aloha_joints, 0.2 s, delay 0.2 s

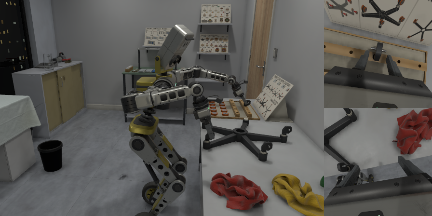R joints 81 111 -65 121 -83 81 11, 318 -470 183, 38 0 -93, 0 -100 0, 110. L joints 93 56 -104 68 -93 46 16, 633 422 73, 57 0 -82, 1 -100 0, 49. Torso joints 312. Base. Camera 238 -1546 634, -13 94 -31, 99 14 0
[1.628, 0.980, -1.815, 1.195, -1.632, 0.811, 0.284, 0.45, 1.415, 1.943, -1.129, 2.107, -1.442, 1.417, 0.200, 1.00, 0.312, 0.000, 0.000, 0.000]

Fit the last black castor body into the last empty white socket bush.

[1.614, 0.973, -1.813, 1.183, -1.630, 0.792, 0.281, 0.00, 1.415, 1.942, -1.129, 2.107, -1.442, 1.417, 0.200, 1.00, 0.312, 0.000, 0.000, 0.000]
